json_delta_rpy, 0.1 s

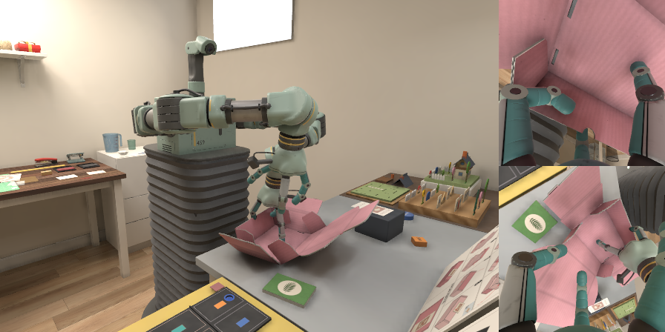R 584 -129 984, -20 11 -97, -56 81 20, 102, tips 0 -34 146, 95 55 129, -29 17 146. L 430 -12 832, -20 6 -98, 94 -29 -21, 76, tips 0 85 146, 17 -9 108, -30 -16 149. Base. Camera 1034 -678 1236, -70 67 -22, 69 72 1

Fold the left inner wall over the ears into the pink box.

{"right": {"position": {"x": -4.1, "y": 2.0, "z": 0.7}, "rotation": {"roll": 0.1, "pitch": 0.2, "yaw": -1.0}, "grip": 0.71}, "left": {"position": {"x": -1.6, "y": 11.0, "z": 0.0}, "rotation": {"roll": 0.0, "pitch": 0.0, "yaw": -1.9}, "grip": 0.41, "middle": {"middle_x": 3.3, "middle_y": 1.1, "middle_z": -1.2}}}
